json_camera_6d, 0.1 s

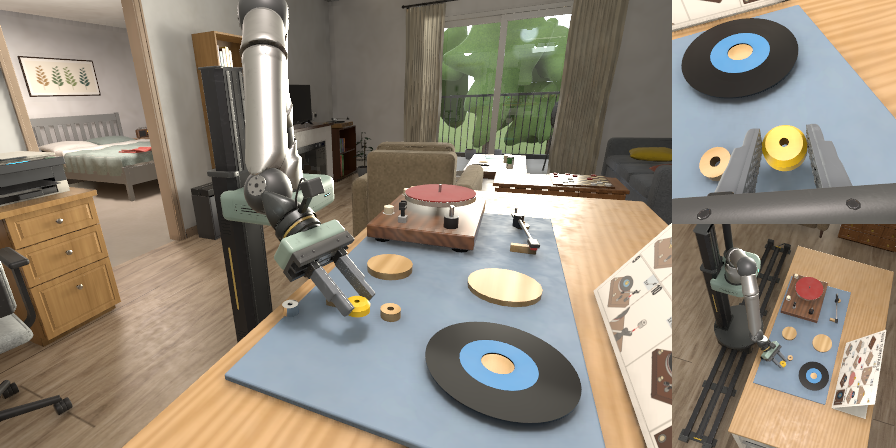R 27 105 511, 61 71 -34, -69 27 -67, 36. Base. Camera 343, -4 -94 -33
{"arm": {"position": [0.027, 0.105, 0.511], "rotation": [0.388, -0.651, -0.653, -0.688, 0.267, -0.675], "gripper": 0.036}, "base": [0.000, 0.000, 0.000]}

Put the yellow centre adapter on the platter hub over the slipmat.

{"arm": {"position": [0.044, 0.060, 0.530], "rotation": [0.417, -0.664, -0.621, -0.629, 0.282, -0.724], "gripper": 0.001}, "base": [0.000, 0.000, 0.000]}
